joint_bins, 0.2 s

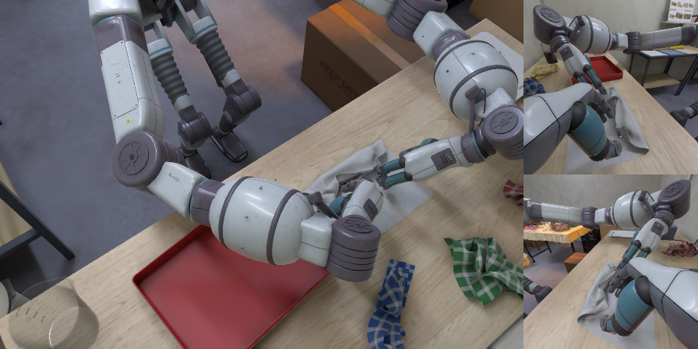R joints 113 24 -62 59 116 -103 -38, 799 -76 906, -53 -1 -85, -1 100 0, 52, tips 21 22 153, 30 94 155, 6 94 155. L joints 113 25 -62 59 116 -103 -39, 802 92 906, -53 0 -85, -1 100 1, 52, tips 21 -22 153, 30 -94 155, 6 -94 155. Torso joints 278. Base. Camera 1069 -467 1790, -41 29 -87, 58 82 0

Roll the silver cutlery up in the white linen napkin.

131 132 130 134 117 137 117 111 128 128 128 128 128 128 128 128 128 131 131 129 134 118 138 117 112 128 128 128 128 128 128 128 128 128 128 128 128 128
